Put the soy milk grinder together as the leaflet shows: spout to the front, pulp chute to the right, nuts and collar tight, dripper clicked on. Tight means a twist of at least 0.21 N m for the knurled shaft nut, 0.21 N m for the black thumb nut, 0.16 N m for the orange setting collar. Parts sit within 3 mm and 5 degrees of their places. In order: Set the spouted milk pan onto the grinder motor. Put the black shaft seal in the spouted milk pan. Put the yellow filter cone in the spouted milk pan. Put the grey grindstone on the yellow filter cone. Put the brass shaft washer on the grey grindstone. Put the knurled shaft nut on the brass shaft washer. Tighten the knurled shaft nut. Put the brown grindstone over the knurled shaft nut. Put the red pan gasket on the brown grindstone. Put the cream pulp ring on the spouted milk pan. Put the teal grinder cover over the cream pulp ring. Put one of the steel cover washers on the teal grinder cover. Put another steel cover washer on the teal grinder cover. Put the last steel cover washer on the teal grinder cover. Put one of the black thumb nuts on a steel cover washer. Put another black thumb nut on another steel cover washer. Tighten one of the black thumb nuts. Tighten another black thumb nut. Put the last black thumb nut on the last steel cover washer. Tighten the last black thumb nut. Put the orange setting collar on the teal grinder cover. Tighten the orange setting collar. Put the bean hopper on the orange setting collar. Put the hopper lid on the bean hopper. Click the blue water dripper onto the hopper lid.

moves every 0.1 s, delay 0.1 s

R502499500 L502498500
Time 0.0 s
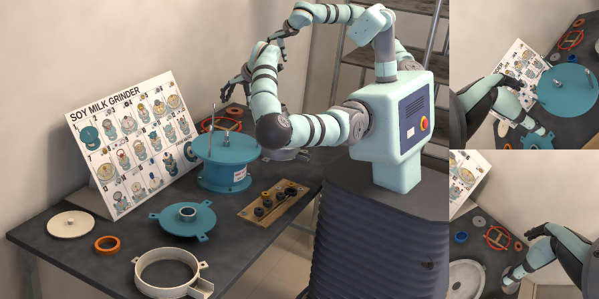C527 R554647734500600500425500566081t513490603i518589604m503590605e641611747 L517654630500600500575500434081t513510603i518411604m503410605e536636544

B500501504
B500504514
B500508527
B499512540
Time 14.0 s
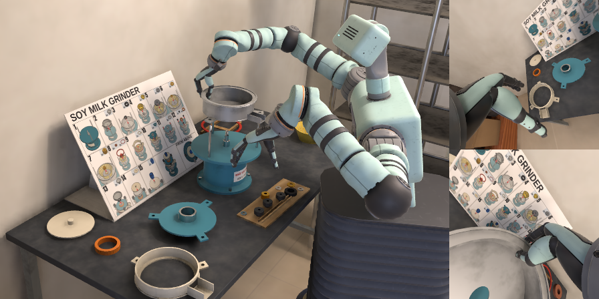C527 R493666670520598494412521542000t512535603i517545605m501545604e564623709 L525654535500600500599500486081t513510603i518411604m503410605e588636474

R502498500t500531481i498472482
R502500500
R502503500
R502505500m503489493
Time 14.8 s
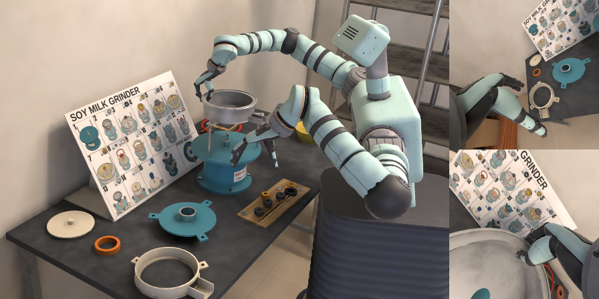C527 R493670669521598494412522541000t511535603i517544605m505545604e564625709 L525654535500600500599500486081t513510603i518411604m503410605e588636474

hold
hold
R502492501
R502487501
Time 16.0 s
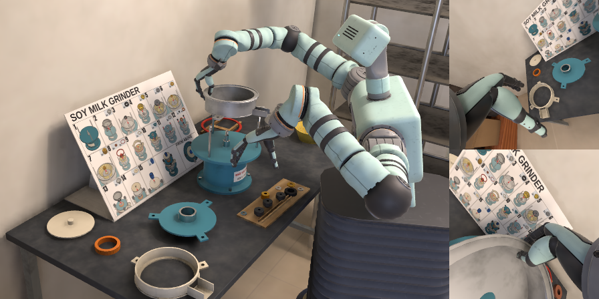C527 R493665669521598494412521542000t510535603i517544605m505546604e564622708 L525654535500600500599500486081t513510603i518411604m503410605e588636474

R501495500502508499500
R501496500502508499500
R501496501502508499500
R502496501501507499500
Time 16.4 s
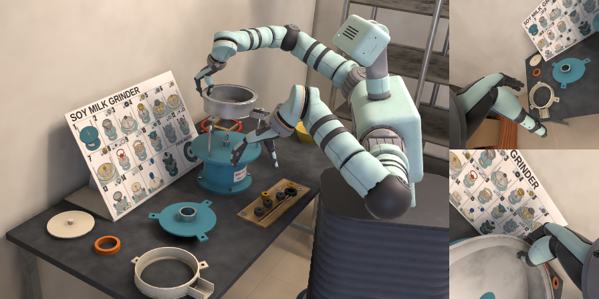C527 R492665670519598495417519553000t510535603i518544605m505546604e563620706 L525654535500600500599500486081t513510603i518411604m503410605e588636474

R502499500501504499500
R502501500t506531481
R502500500499500498500
hold
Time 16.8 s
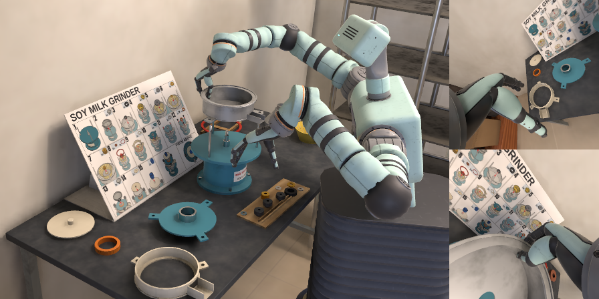C527 R492666670519598496420518557000t511535603i518544605m505546604e563620705 L525654535500600500599500486081t513510603i518411604m503410605e588636474

hold
hold
R501497501498499499500
R501497501498497499500t507531481m499488494
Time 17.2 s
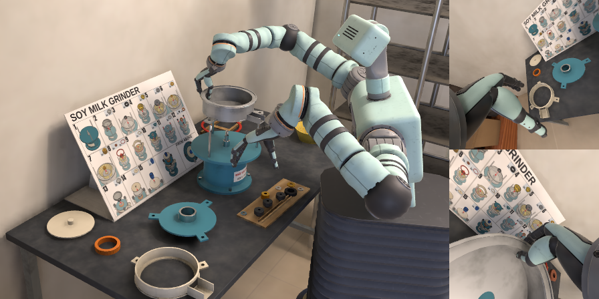C527 R492666670519598495420519556000t511535603i518544605m505546604e563620705 L525654535500600500599500486081t513510603i518411604m503410605e588636474

hold
hold
R502497500
R503498499498500498500
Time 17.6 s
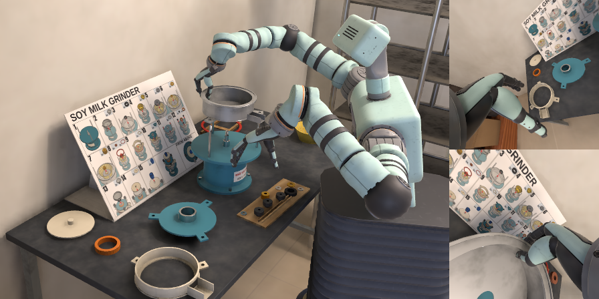C527 R492666670519598495418519555000t512534603i518544605m506546604e563621706 L525654535500600500599500486081t513510603i518411604m503410605e588636474

R503500499
R502503500499499499500
R501504501
R501505501
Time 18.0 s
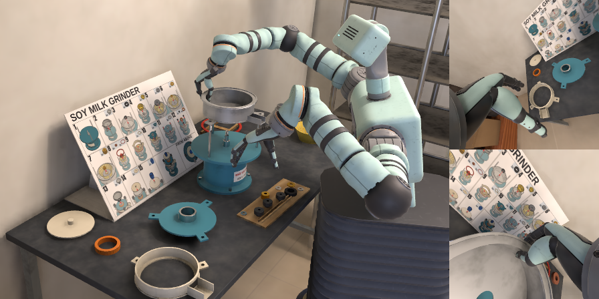C527 R493668669520598495418519554000t512534603i518544605m506546604e563622706 L525654535500600500599500486081t513510603i518411604m503410605e588636474

R502505501
R502504500
R502503501
hold
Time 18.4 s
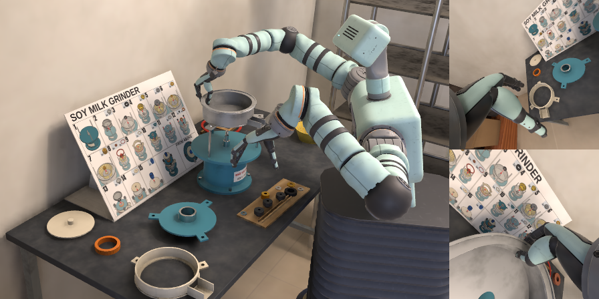C527 R492671669520598495418519554000t512534603i518544605m506546604e562623707 L525654535500600500599500486081t513510603i518411604m503410605e588636474

Rt507531481m498488493
hold
R502497500
R502503500
R502510500t507531481m497487493
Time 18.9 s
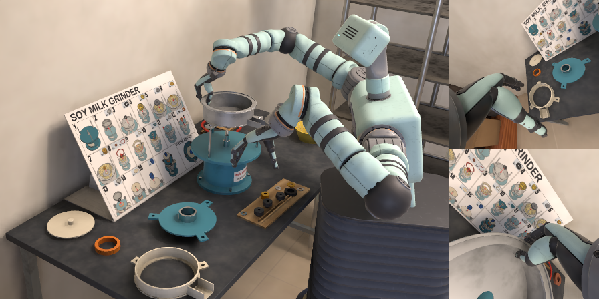C527 R493671669520598495418519554000t512534603i518544605m508546604e562624707 L525654535500600500599500486081t513510603i518411604m503410605e588636474

R502516501
R502521501
R503526503m502491496
R503526503t506534478i498476485m503490494
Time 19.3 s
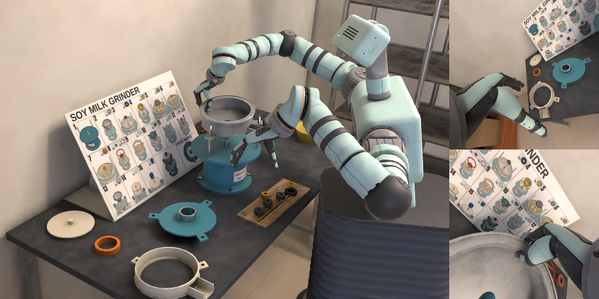C527 R492680669520598495418520554000t513534603i518544605m501545604e561629708 L525654535500600500599500486081t513510603i518411604m503410605e588636474

R502526502
R502524501
R502519501
R502514501
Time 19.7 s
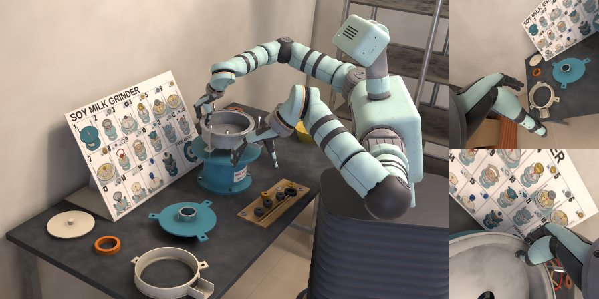C527 R492692669520598494418520554000t513534603i518544605m502546604e560634708 L525654535500600500599500486081t513510603i518411604m503410605e588636474

R502510501
R502506502
R502502501
R502499501
